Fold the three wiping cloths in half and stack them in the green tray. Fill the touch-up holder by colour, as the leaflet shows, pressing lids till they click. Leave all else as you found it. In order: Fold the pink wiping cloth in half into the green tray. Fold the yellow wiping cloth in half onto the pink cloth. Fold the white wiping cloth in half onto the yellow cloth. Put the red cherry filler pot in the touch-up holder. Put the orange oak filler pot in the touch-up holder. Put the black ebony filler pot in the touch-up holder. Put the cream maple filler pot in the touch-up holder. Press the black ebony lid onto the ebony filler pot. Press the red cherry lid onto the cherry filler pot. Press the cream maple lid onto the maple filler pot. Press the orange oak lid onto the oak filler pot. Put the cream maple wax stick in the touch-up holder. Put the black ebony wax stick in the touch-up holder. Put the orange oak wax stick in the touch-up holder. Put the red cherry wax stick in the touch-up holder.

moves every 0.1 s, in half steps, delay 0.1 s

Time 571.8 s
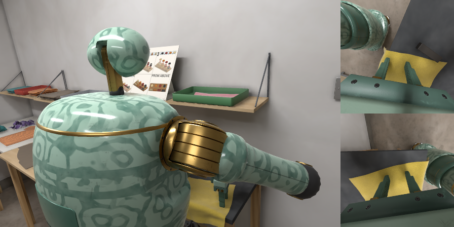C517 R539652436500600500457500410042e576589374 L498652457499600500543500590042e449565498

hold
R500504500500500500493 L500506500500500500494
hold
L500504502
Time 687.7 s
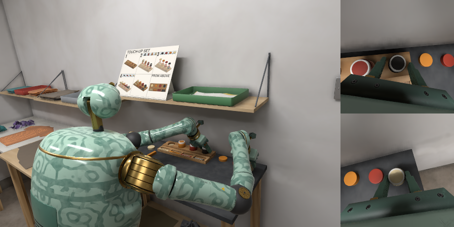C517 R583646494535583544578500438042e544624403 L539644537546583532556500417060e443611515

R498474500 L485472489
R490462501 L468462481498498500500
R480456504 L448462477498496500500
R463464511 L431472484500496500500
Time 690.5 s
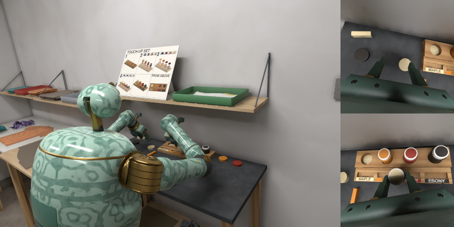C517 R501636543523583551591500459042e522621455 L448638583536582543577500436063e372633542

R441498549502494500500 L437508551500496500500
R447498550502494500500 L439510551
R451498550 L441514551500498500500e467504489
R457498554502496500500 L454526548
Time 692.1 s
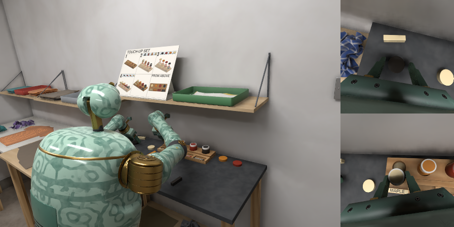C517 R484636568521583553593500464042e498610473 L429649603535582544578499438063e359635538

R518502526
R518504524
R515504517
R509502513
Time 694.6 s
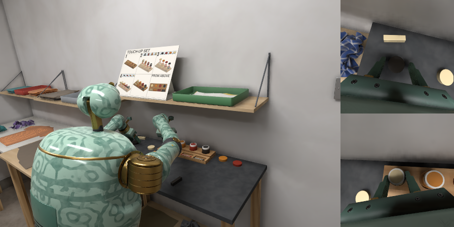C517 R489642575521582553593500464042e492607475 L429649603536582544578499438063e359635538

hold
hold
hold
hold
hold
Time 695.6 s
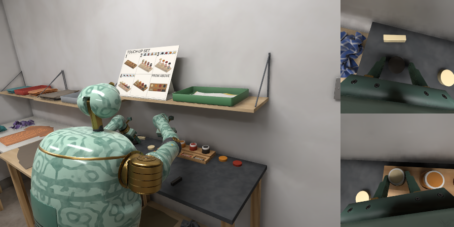C517 R489642575521582553593500464042e492607476 L429649603535582544578500438063e359636538

L500504498
L500502498
L500502498
L498502500
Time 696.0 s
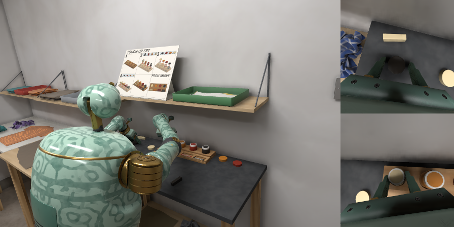C517 R489642575521582553593500464042e492607476 L429650603536582544578499438063e359636538

L498502500
L500498498
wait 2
L498498500
hold
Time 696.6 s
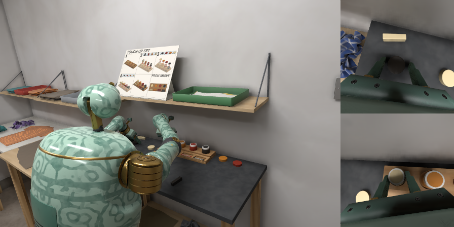C517 R489642575521582553593500464042e492607476 L429651603535582544578500438063e359636538

hold
R500498498500500500518 L498498500500500500472
hold
L498498500
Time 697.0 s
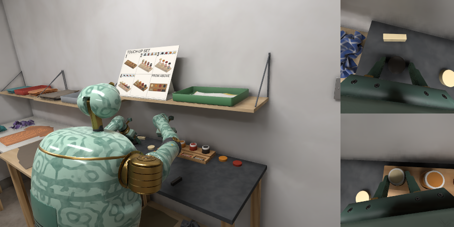C517 R489642575521582553593500464046e492607476 L429651603535583544578500438063e358636538

hold
hold
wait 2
R497484492 L500488498
R492468481 L502478496
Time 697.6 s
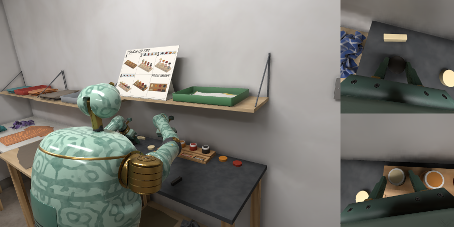C517 R489642575521582553593500464060e492607476 L429650603535583544578499438045e358636538

R491460461500502500500 L511462487
R493462441 L522454476
R506472430500504500500 L537456463
R518484427500506500500 L550468452500502500500
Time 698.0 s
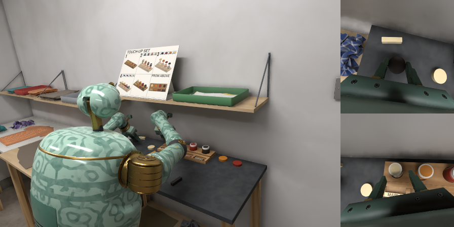C517 R487635568521582553593500463060e499610473 L431644601535582544578500438045e360633540

R532494429498508500500 L557478447502504502500e539500508
R544498432498508500500 L561482445500506500500e544504506
R552498436498508500500 L563486445e546502504
R555500441498508500500 L561490445500504500500e546502504
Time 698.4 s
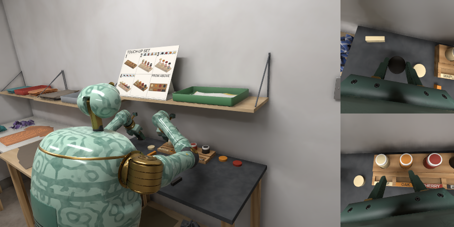C517 R493633553524582552591500459060e511617465 L443639590536582544577500436045e367633542

R557500443498508500500 L561492445500506500500e548502502
R559500445498508500500 L563492445500508500500e550502500
R561500447498508500500 L563492445500506500500e552500499
R561502445498508500500 L563492445500506500500e554498497
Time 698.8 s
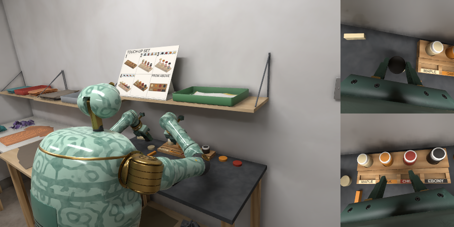C517 R505633541526582551589500454060e521620455 L456637579538582542574500433045e378633543

R563502447500508500500 L563492447500506500500e555498495
R561502449500508500500 L561494447500506500500e555498493
R561502451498508500500 L563496445500508500500e555498491
R563500451498508500500 L563496445500508498500e557498489
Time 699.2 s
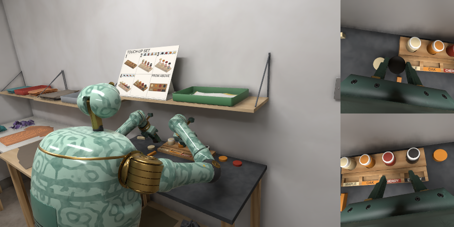C517 R518634530529582549586500449060e530622445 L470636568539583541572500430045e389632542

R562502453500508500500 L563496447500506498500e558496485
R562502455500508500500 L563496447500506500500e560496483
R562502459500506500500 L565496448500508500500e560494481
R564506461498506500500 L565498448500508500500e556494479
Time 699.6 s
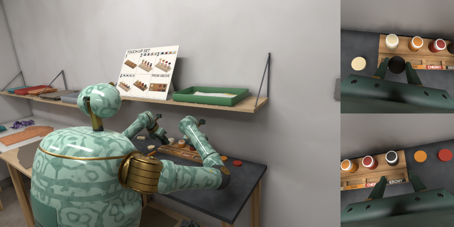C517 R531634521531582547583500444060e536623434 L483635557541583539568500427045e402632539

R565506464498506500500 L563496449500508498500e554492477
R565506466500506500500 L563498447500508498500e553490473
R565510468500506500500 L565498448500510498500e553488473
R565510470500506498500 L565498448500510498500e553486471
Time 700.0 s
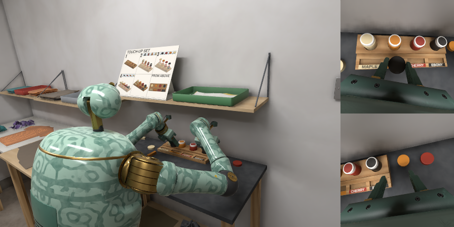C517 R545636513533583546581500441060e540624425 L497635546543583536564500423045e414630534

R563512471 L565498450500508500500e553486471
R560512475500504500500 L566496454500508500500
R562514479 L568498456500506498500
R562518485 L570498460500504498500
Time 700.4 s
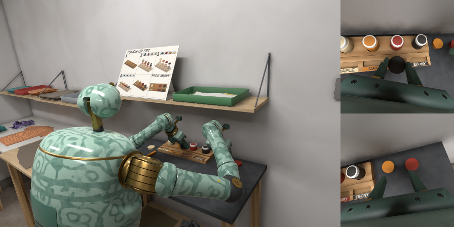C517 R559639508535583544579500438060e542624418 L512635536545583533559500419045e425626528

R557526495 L571498468500504498500
R548536504 L572498478
R533536509 L559498493
R517528508 L538496501
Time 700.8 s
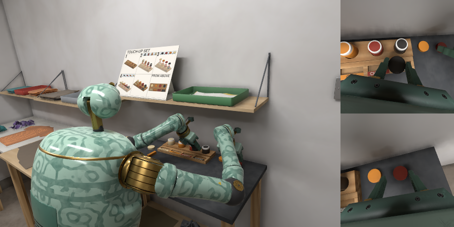C517 R571644507535583544578500438060e542625415 L527635529546583532557500418045e436619520

R506514505 L518496504
L504498502
hold
hold
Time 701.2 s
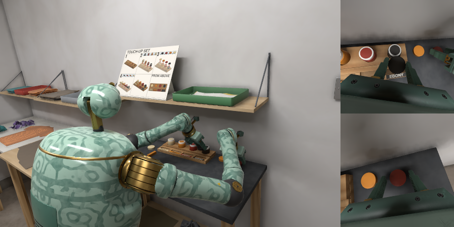C517 R573648508535583544578500438060e541627416 L533635529547583532557500418045e439615518

hold
L502498504
L505498508502500500500
L511498515
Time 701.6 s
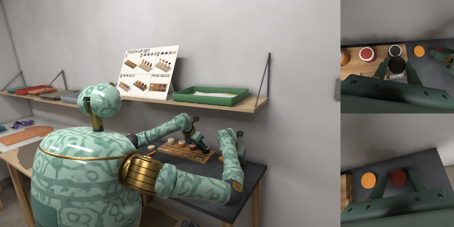C517 R573648508535583544578500438060e541627416 L533635530547583532557500418045e439615518

L514498519
L516498522
L516498520
L519498518
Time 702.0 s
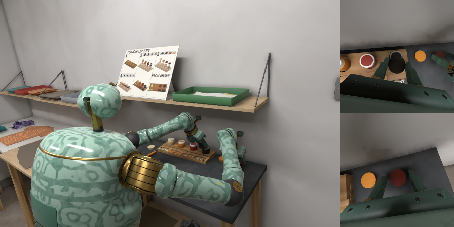C517 R573648508535583544578500438060e541627416 L536635534546583532557500418045e441612517

L517500518
L511500515
L507500509
L504498504
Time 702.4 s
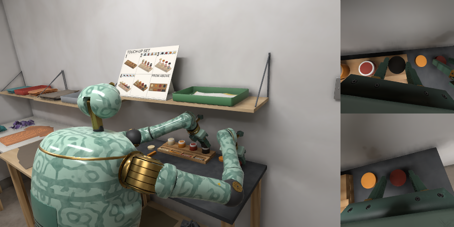C517 R573648508535583544578500438060e541627416 L539636538547582532556500417045e443608515

hold
hold
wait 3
L500502500
L500506500
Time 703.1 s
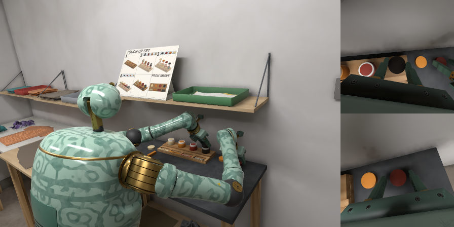C517 R573648508535583544578500438060e541627416 L540636538547582532557500417045e444607515

L498506498
L498504498
L498502500
L498504500
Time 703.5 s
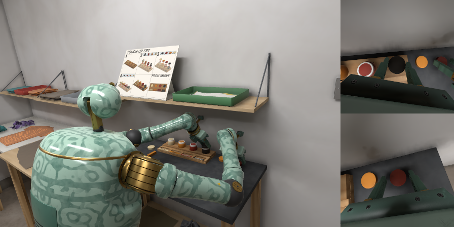C517 R573648508535583544578500438060e541627416 L540637538547582532557500418045e444608514

L498504500
L500504500
hold
L498502498
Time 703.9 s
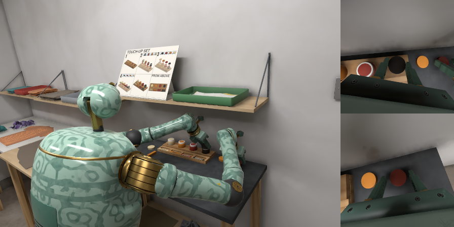C517 R573648508535583544578500438060e541627416 L540638538547582532556500417045e443608514

L498504498
hold
L500504500
L500506500
L500508500
L500500500
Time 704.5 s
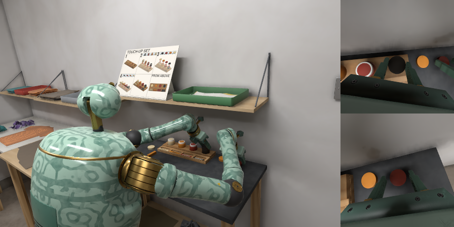C517 R573648508535583544578500438060e541627416 L540639538547582532556500417045e443609514

hold
hold
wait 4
L500504500
L500510500
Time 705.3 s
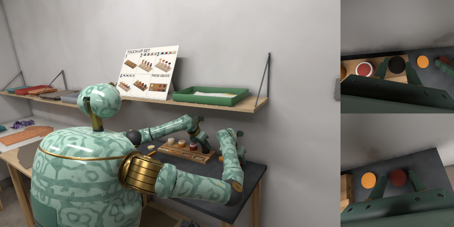C517 R573648508535583544578500438060e541627416 L540639538547582532556500417045e444608514

L500514500
L500516502
L502518502
hold
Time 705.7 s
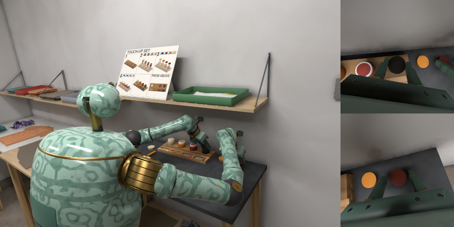C517 R573648508535583544578500438060e541627416 L540639538548582532556500417045e443609514

L500520502
hold
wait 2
R504504502
R504506502
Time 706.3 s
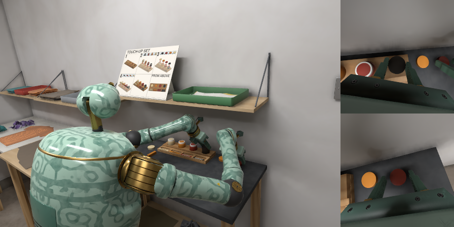C517 R573648508535583544578500438060e541627416 L540639538548581533557500417045e443609515

R504508502
R502508500
L502520502
R502504500
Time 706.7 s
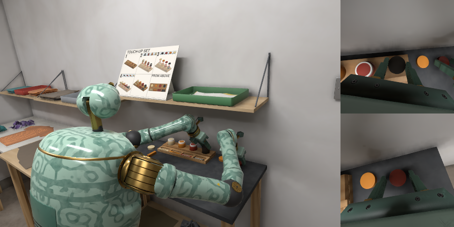C517 R573649508535583544578500438060e541627416 L540639538548581533557500417045e443609515

R502506502
hold
R502506500
hold
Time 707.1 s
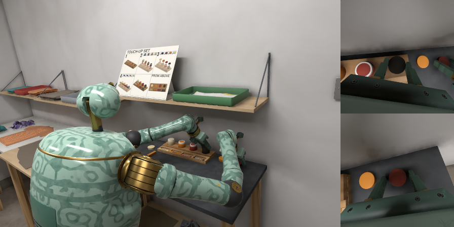C517 R573650508535583544578500438060e541627416 L540639538548582533557500418045e443609514

R502504500
R502506502
hold
R502502502 L502502502500500500500
hold
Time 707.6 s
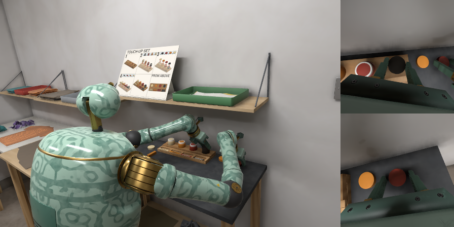C517 R573650508535582545578500438060e541628416 L540639538548581533557500418045e443609514

hold
L502502500
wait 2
R500502500 L500500500
hold
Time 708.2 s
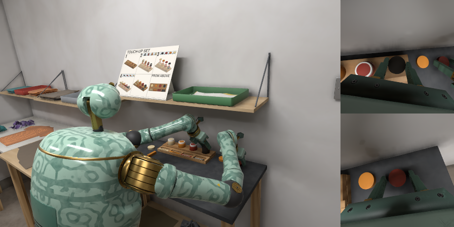C517 R574650508535583544578500438060e541627416 L540639538548582533557500418045e443609515

hold
hold
R500502500500500500475 L500500500500500500517
hold
hold
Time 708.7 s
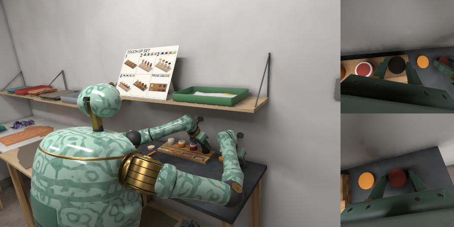C517 R574650508535583544578500438060e541627416 L540639538548582533557500418061e443609515

hold
hold
hold
hold
